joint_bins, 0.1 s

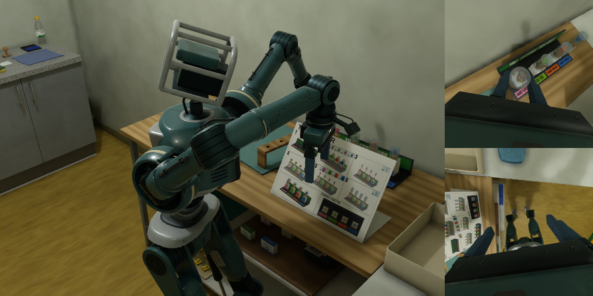R joints 134 18 -102 84 -49 97 -116, 414 -50 446, 0 0 -100, 0 -100 0, 110. L joints -17 130 -77 87 -106 -39 -113, 230 754 199, 57 30 -77, 46 -89 -1, 36. Torso joints 442. Base. Camera 691 -1011 1073, -43 75 -50, 88 48 -4

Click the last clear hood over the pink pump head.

128 128 128 128 128 128 128 255 126 125 133 125 126 130 126 1 128 128 128 128
